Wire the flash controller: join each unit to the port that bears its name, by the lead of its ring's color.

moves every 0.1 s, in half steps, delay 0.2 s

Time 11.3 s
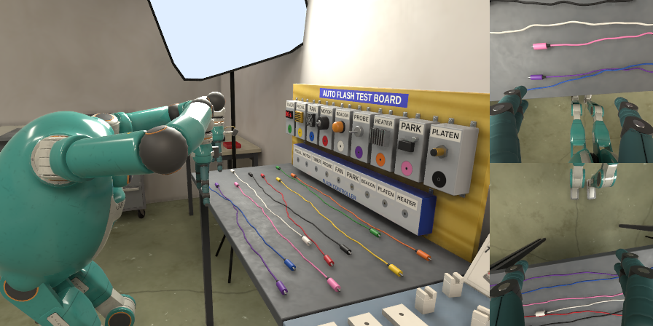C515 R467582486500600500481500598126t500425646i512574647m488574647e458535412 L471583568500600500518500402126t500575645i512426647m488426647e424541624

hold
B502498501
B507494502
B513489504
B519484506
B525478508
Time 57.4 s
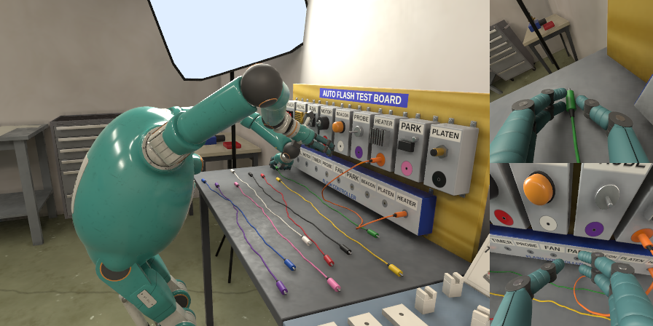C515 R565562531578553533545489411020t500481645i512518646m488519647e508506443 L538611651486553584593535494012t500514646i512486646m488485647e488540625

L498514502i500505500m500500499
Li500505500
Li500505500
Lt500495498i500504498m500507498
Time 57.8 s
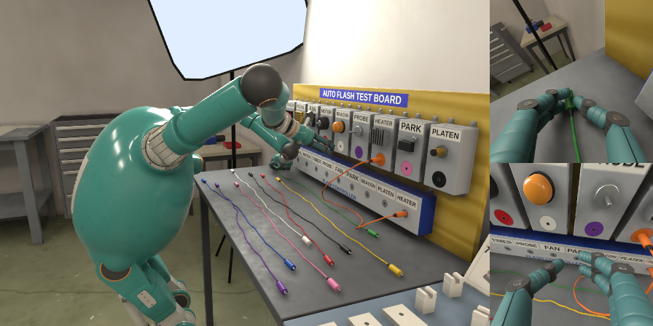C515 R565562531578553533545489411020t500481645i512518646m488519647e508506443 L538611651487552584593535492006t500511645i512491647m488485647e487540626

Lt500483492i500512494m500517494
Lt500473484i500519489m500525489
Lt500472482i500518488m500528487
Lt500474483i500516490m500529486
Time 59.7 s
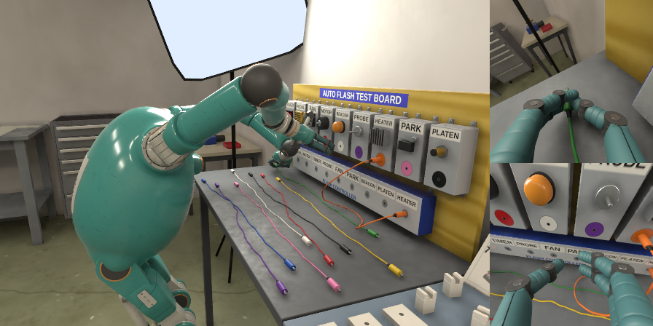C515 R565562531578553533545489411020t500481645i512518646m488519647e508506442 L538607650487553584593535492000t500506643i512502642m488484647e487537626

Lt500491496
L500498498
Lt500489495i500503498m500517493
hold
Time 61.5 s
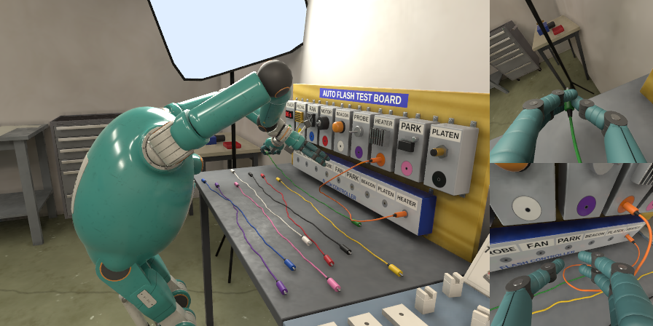C515 R564573537581557488498482402020t500481645i512518646m488519647e518503476 L527595669480553582593536500000t500508644i512501643m488485647e477526638

R499526516494536504500 L474500552500494500500
R499526516494536504500 L472502550500494500500
R499526516494536502500 L472500550500494502500
R501526518494536502500 L472500552500494502500
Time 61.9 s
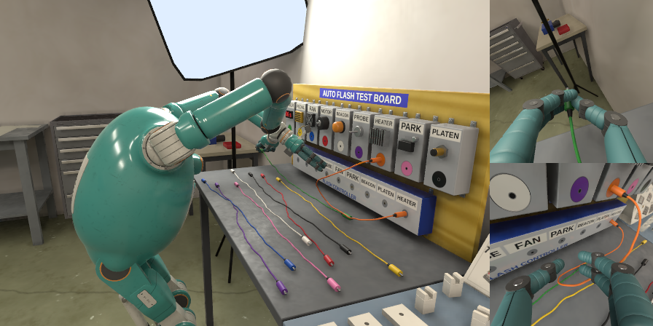C515 R564579540573558463471477407020t500481645i512518646m488519647e520508494 L521595681476554581593535504000t500508644i512501643m488485647e472525645

R501526516494536502500 L474500552500494500500
R501526516494536502500 L474500552
R501526516494536502500e485542567 L474500550500496500500
R501526516494534502500e479540568 L472500550500494500500
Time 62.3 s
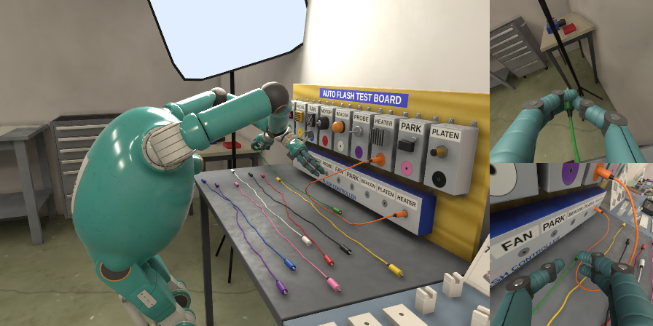C515 R564585543558557442447472420020t500481645i512518646m488519647e520517509 L515595692472553580593536508000t500508644i512501643m488485647e467526650

R501524516494534502500e479552564 L472500552502494500500e476512526
R501526514494534502500 L474502550502494500500e478518524
R503524514494532502500 L475500548500494500500
R503520510496526502500 L479498542500496500500
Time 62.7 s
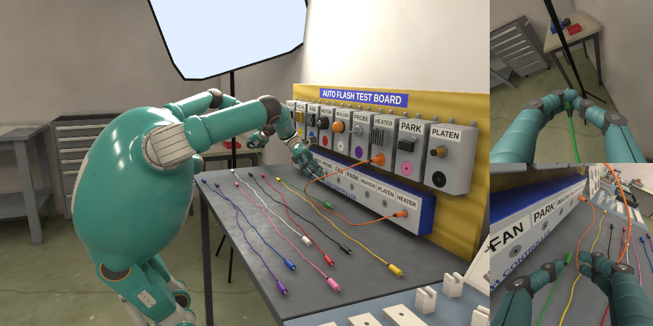C515 R563590546539555426428467438020t500481645i512518646m488519647e516528523 L509595703469553579593536512000t500508644i512501643m488485647e462527655

R501516508496520500500 L482500531500496500500
R500510506498514500500 L488500521
R500506504498508500500 L493500513
Lm500518492
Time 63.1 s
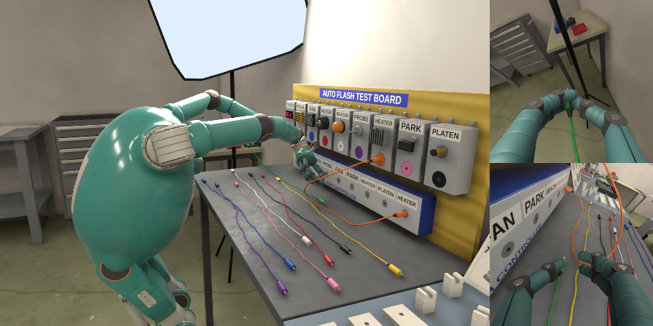C515 R563595549523553419419464454020t500481645i512518646m488519647e511543534 L504595711466553578592536516000t500508644i512501643m488485647e459529658

L500500502
hold
hold
hold
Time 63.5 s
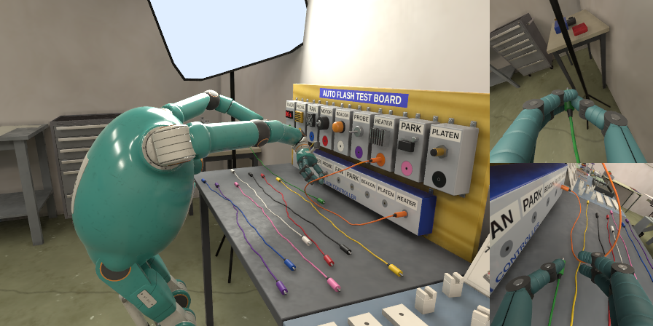C515 R563595549521553418418464456020t500481645i512518646m488519647e508548538 L504595713466553578592536516000t500508644i512501643m488485647e458529658

R502506500
R502510500
R502518502502498500500
R504522502502496500500
R504524500500496500500
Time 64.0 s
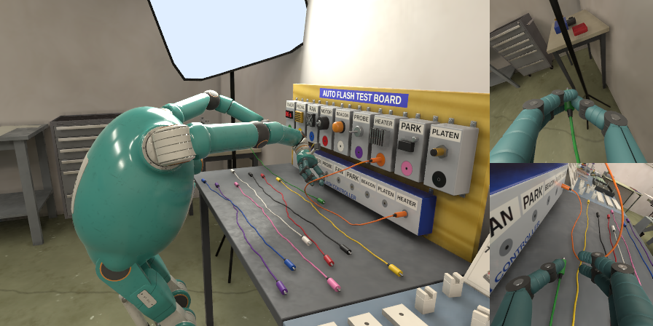C515 R563596549521553418418464456020t500481645i512518646m488519647e508550538 L504595713466553578592536516000t500508644i512501643m488485647e458529658

R504524502
R504520502500498500500
R502512502
R502504500500498498500
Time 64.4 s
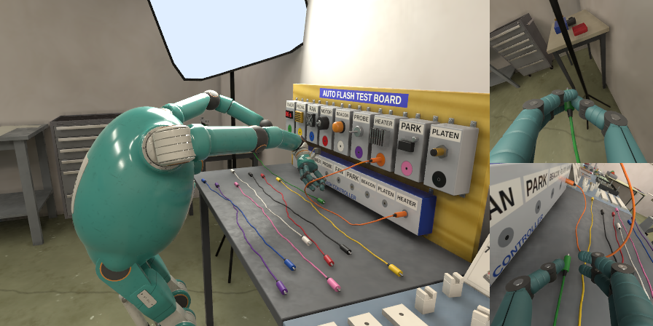C515 R564602549523553419419464454020t500481645i512518646m488519647e506554539 L504595713466553578592536516000t500508644i512501643m488485647e458529658

hold
hold
hold
R502504494
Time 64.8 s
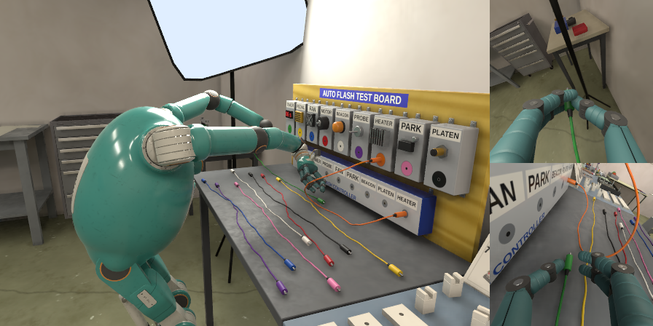C515 R565602549525553419419465453020t500481645i512518646m488519647e507554539 L504595713466553578592536516000t500508644i512501643m488485647e458529658

R505508490
R507514485500500502500
R507520483
R505522488
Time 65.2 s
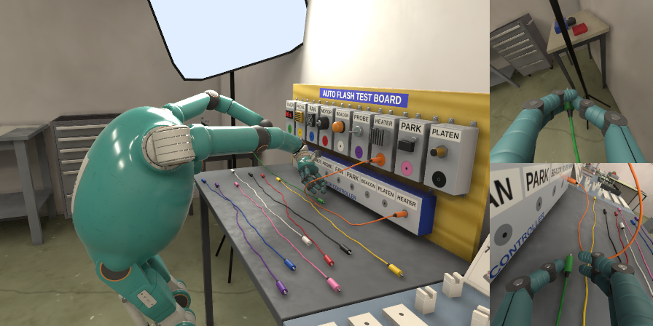C515 R565604548524553419419465453020t500481645i512518646m488519647e508554537 L504595713466553578592536516000t500508644i512501643m488485647e458529658

R504522494
R500518500
R500512500 Lt500490496m500518492
hold
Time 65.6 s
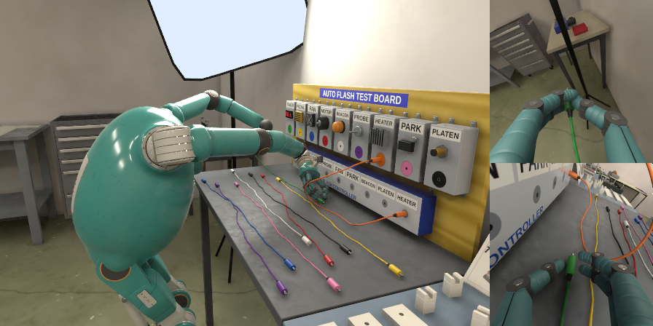C515 R566608546524553419419464453020t500481645i512518646m488519647e509555536 L504595713466553578592536516000t500508644i512501643m488485647e458529658

hold
hold
hold
R498502502t500504500i500496500m500495500
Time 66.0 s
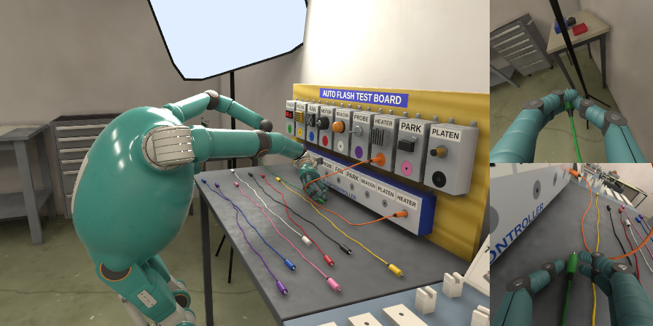C515 R566609545524553419419464453020t500481645i512518646m488519647e508557536 L504595713466553578592536516000t500508645i512501643m488485647e458529658

R498504502
R498506502t500504500i500495500m500494500
R500508500t500504500i500495500m500494499
R500510500t500504501i500495500m500494500
R500510500t500498501i500495500m500499500
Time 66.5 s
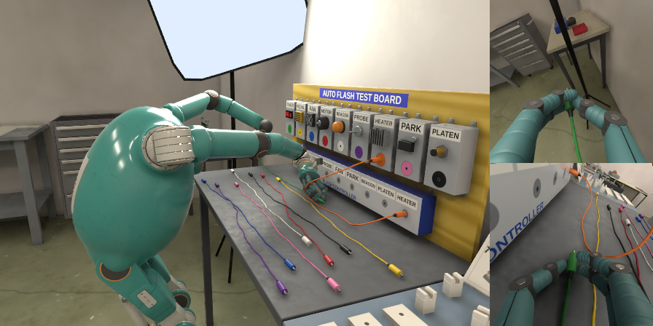C515 R566610546524553419419465453012t500485645i512515646m488514647e508558537 L504595713466553578592536516000t500508645i512501643m488485647e458529658

R500510498i500495500
Rt500497500i500495500
Ri500495500
Rt500505498i500496498m500493497
